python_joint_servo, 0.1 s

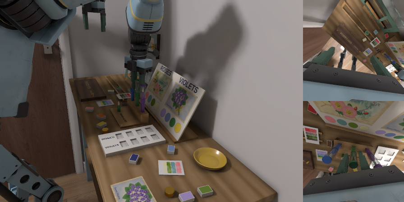R joints -29 129 18 121 96 -46 59, 386 -347 129, 0 0 -100, -13 -99 0, 29. L joints 115 11 -80 81 -86 102 -109, 498 14 321, 0 0 -100, 0 -100 0, 110. Torso joints 464. Base. Camera -281 -859 443, 76 50 -41, 57 -82 4
right.servo_j([-0.503, 2.254, 0.307, 2.116, 1.680, -0.808, 1.022])
right.gripper.move(0.029)
left.servo_j([2.006, 0.195, -1.388, 1.418, -1.501, 1.785, -1.901])
left.gripper.move(0.110)
torso.move(0.464)
base.move(0.000, 0.000, 0.000)

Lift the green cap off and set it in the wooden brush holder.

right.servo_j([-0.492, 2.269, 0.285, 2.119, 1.687, -0.787, 1.469])
